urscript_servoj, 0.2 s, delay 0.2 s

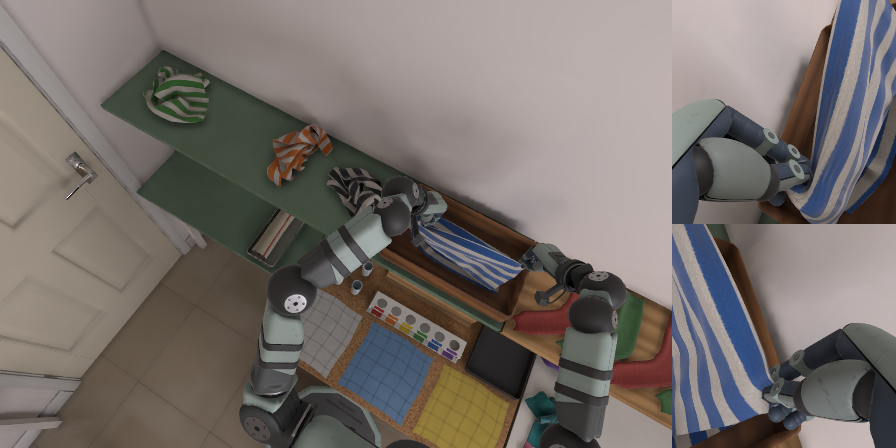R joints 138 12 49 47 48 -54 -65, 622 -118 619, 0 7 -100, 81 59 4, 0, tips 14 44 103, 20 49 107, 3 35 102, -11 38 102. L joints 142 17 54 57 53 -47 -64, 598 125 622, 0 -6 -100, -84 55 -3, 0, tips 16 -39 104, 18 -45 106, 3 -38 105, -10 -38 102. Torso joints 836. Base. Camera 130 147 1431, 39 17 -91, 52 -85 6
servoj([2.4078, 0.2094, 0.8565, 0.8277, 0.8315, -0.9377, -1.1344]) # right
rq_move(255) # right
set_thumb([0.014, 0.044, 0.103]) # right
set_index([0.020, 0.049, 0.107]) # right
set_middle([0.003, 0.035, 0.102]) # right
set_ring([-0.011, 0.038, 0.102]) # right
servoj([2.4710, 0.2998, 0.9431, 1.0001, 0.9314, -0.8196, -1.1109]) # left
rq_move(255) # left
set_thumb([0.016, -0.039, 0.104]) # left
set_index([0.018, -0.045, 0.106]) # left
set_middle([0.003, -0.038, 0.105]) # left
set_ring([-0.010, -0.038, 0.102]) # left
set_torso([0.836])
set_base([0.000, 0.000, 0.0000])

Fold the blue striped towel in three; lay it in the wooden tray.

servoj([2.4028, 0.2771, 0.9128, 0.9517, 0.8353, -0.8343, -1.1220]) # right
set_thumb([0.017, 0.070, 0.088]) # right
set_index([0.015, 0.022, 0.095]) # right
set_middle([0.004, 0.031, 0.100]) # right
set_ring([-0.011, 0.039, 0.102]) # right
servoj([2.4576, 0.3584, 0.9797, 1.1062, 0.9199, -0.7387, -1.0847]) # left
set_thumb([0.017, -0.068, 0.088]) # left
set_index([0.016, -0.023, 0.097]) # left
set_middle([0.004, -0.029, 0.100]) # left
set_base([0.000, 0.000, 0.0001])
